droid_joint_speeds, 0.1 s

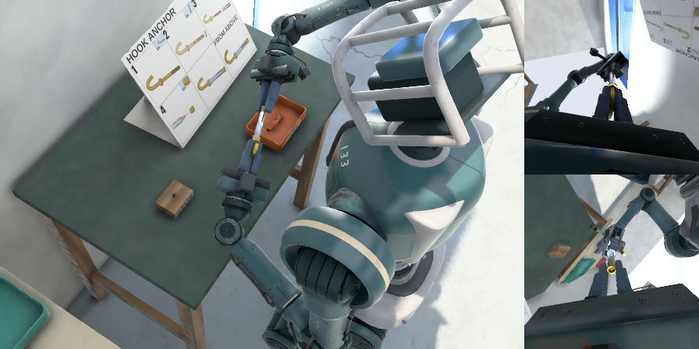R joints 89 58 -117 98 -10 62 106, 382 -131 1019, -29 91 -29, -80 -7 60, 15. L joints -12 2 -16 108 104 -57 -111, 351 -39 994, 29 -92 28, 88 37 29, 9. Torso joints 456. Base. Camera 7 586 2043, 24 -46 -85, -84 -53 6

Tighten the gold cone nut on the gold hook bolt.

[0.28, -0.10, -0.42, -0.01, 0.32, 0.01, 1.81, 1.00, -0.13, -0.16, 0.10, 0.06, -0.17, -0.05, -2.07, 1.00, 0.000, 0.000, 0.000, 0.00]
